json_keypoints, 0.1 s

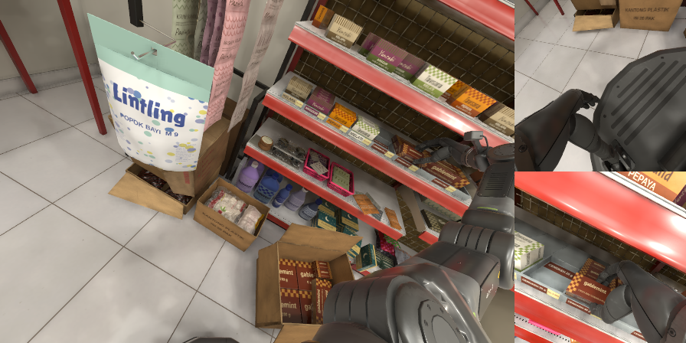R 141 -925 811, 34 -16 -93, 36 -89 29, 35, tips 15 23 124, 23 72 125, 7 73 125, -10 43 56, -22 42 51. L 170 131 305, -35 -13 -93, -91 28 31, 96, tips 15 12 123, 21 -106 124, 4 -106 125, -13 -107 122, -28 -104 102. Base. Head -48 29. Camera 286 -70 1048, 30 -65 -70, -66 -67 34
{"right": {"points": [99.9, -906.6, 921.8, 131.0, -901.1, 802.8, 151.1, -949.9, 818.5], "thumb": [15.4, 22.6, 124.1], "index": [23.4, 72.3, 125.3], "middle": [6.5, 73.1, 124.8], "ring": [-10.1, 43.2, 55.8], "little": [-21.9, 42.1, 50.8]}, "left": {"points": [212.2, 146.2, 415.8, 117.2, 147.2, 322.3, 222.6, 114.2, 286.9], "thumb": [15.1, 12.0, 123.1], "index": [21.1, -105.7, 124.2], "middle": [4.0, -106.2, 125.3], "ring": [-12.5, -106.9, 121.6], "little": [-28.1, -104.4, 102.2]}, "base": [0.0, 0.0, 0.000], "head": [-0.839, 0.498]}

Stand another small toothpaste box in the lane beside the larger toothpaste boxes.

{"right": {"points": [96.4, -907.3, 918.2, 131.1, -907.6, 801.5, 145.9, -944.0, 813.2], "thumb": [16.4, 33.6, 122.1], "index": [23.4, 67.3, 124.3], "middle": [6.5, 67.1, 123.8], "ring": [-10.6, 42.8, 55.3], "little": [-21.2, 41.3, 51.3]}, "left": {"points": [212.2, 146.4, 415.7, 117.2, 147.4, 322.3, 222.6, 114.3, 286.8]}}
